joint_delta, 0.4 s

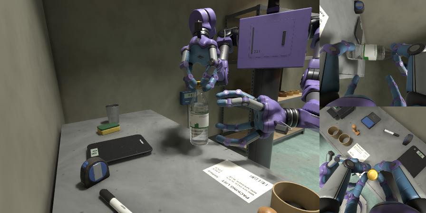R joints 46 -4 85 45 -121 166, 797 -187 1097, 54 14 -83, -39 -83 -40, 26, tips 0 -21 175, 19 -1 174, 3 25 177, -26 -3 177. L joints 41 -10 43 107 -81 152, 764 -118 990, 25 -97 -1, 68 17 71, 140, tips 0 80 179, 80 0 179, 0 -80 179, -79 0 179. Camera 1354 6 1173, -82 -52 -24, -52 85 -5

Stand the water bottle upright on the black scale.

R552570424515545496485t500502499i494500497m497488494r513504494 L414543682521439619501t500500500i500500500m500500500r500500500
